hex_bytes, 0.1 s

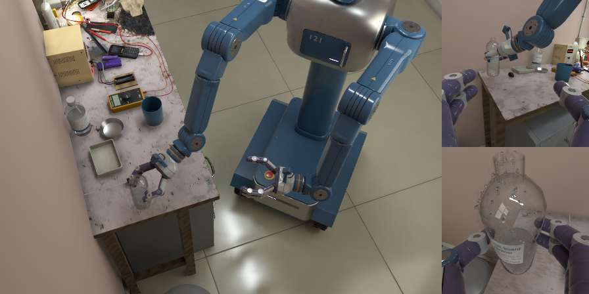R -247 1388 721, -70 43 -57, -63 0 77, 50, tips 0 -34 145, 12 32 146, -12 33 147. L 95 1366 764, -99 -5 16, 16 0 99, 100, tips 0 59 146, 12 -58 146, -12 -58 146. Camera 1507, 1 84 54, 100 -1 0

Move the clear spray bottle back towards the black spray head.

7E881B8867C5807828B8680080080080080080080080080080080080080080080033E800800800800800800800800800
